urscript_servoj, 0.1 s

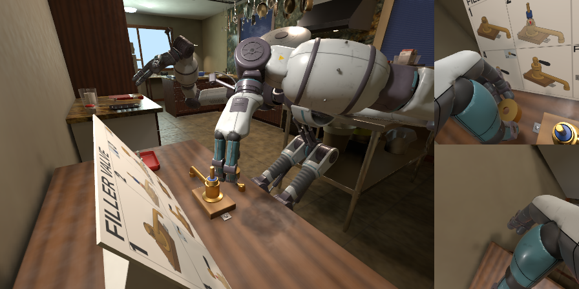R joints 105 53 -29 123 58 -95 139, 751 -230 333, 62 69 -37, 54 -72 -44, 119, tips 21 -14 152, 30 130 154, 6 130 155. L joints 148 71 -95 119 67 -101 88, 683 420 150, 0 -2 -100, -69 -73 1, 36, tips 21 -29 153, 34 -86 155, 9 -86 155. Torso joints 273. Camera 886 757 375, -41 -82 -39, -89 45 -1
servoj([1.8359, 0.9185, -0.5076, 2.1499, 1.0091, -1.6601, 2.4275]) # right
rq_move(0) # right
set_thumb([0.021, -0.014, 0.152]) # right
set_index([0.030, 0.130, 0.154]) # right
set_middle([0.006, 0.130, 0.155]) # right
servoj([2.5895, 1.2461, -1.6623, 2.0737, 1.1665, -1.7578, 1.5384]) # left
rq_move(177) # left
set_thumb([0.021, -0.029, 0.153]) # left
set_index([0.034, -0.086, 0.155]) # left
set_middle([0.009, -0.086, 0.155]) # left
set_torso([0.273])

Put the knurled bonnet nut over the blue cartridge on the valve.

servoj([1.8392, 0.9176, -0.5067, 2.1495, 1.0110, -1.6615, 2.4271]) # right
servoj([2.5947, 1.0666, -1.6893, 2.0334, 1.2361, -1.9568, 1.9068]) # left
rq_move(210) # left
set_thumb([0.022, -0.042, 0.150]) # left
set_index([0.033, -0.080, 0.153]) # left
set_middle([0.009, -0.080, 0.153]) # left
set_torso([0.272])
